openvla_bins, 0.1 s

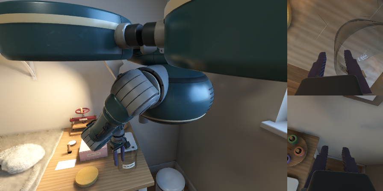R -17 -48 1162, -25 58 77, 89 -17 41, 26. L -134 362 742, -1 95 30, 68 -21 70, 34. Camera 647, 2 -95 -30

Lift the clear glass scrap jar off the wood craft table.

128 128 128 128 128 128 82 128 128 128 128 128 128 0
